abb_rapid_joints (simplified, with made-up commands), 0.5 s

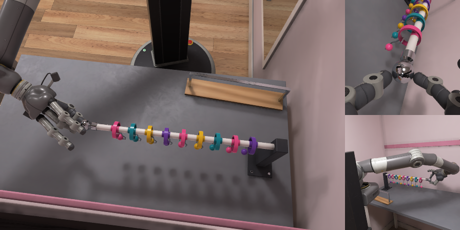R joints 72 79 41 47 -15 95 -107, 614 -431 1006, 51 67 -54, 71 3 71, 33, tips 0 -29 174, 30 95 176, 0 28 178, -30 96 176. Torso joints 858. Base. Camera 957 -190 1784, -37 7 -92, 20 98 0
MoveAbsJ [71.7,78.8,41.4,47.2,-14.8,94.6,-107.3], v10, fine, tool0;
g_MoveTo 33.2;
Set_thumb [0.0,-28.8,174.4];
Set_index [30.3,94.6,176.2];
Set_middle [0.0,27.7,177.9];
Set_ring [-30.3,96.4,176.1];
Set_torso [858.4];
Set_base [0.0,0.0,0.0];

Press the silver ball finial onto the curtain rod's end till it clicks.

MoveAbsJ [71.7,78.8,41.3,47.1,-14.9,94.7,-107.4], v10, fine, tool0;
g_MoveTo 67.4;
Set_thumb [0.0,-45.8,175.4];
Set_index [30.3,123.7,157.4];
Set_middle [0.0,44.3,177.7];
Set_ring [-30.3,123.5,158.3];
